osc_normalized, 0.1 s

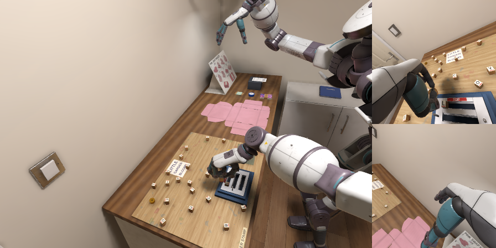R 620 -311 1376, 0 0 -100, 100 0 0, 119, tips 21 -14 152, 30 130 154, 6 130 155. L 651 316 955, 8 3 -100, -98 -18 -8, 3, tips 24 -41 133, 27 -73 136, 9 -55 79. Base. Camera 642 915 1644, 19 -81 -56, -98 -18 -8

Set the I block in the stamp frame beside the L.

[0.000, 0.000, 0.000, 0.000, 0.000, 0.000, -1.00, 0.000, 0.000, 0.000, 0.000, 0.000, 0.000, 0.000, 0.000, 0.000, -0.050, -0.047, -0.032, 0.003, -0.008, -0.146, 1.00, 0.000, 0.000, 0.000, 0.000, 0.000, 0.000, 0.000, 0.000, 0.000, 0.000, 0.000, 0.000]
